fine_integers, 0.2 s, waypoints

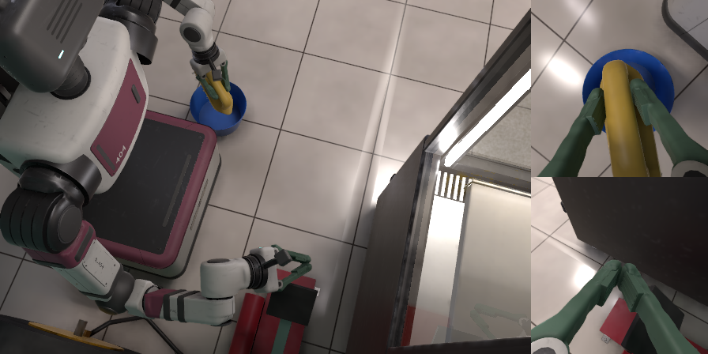R 500 -112 344, 72 43 -54, 38 -90 -21, 0. L 165 323 192, 28 -21 -94, -59 -81 0, 24. Camera 451 -320 1379, -7 34 -94, 96 27 2
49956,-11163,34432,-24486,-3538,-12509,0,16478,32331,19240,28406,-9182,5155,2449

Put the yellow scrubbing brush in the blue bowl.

49957,-11155,34429,-24482,-3537,-12509,27,16518,32304,14873,28361,-9166,5252,0
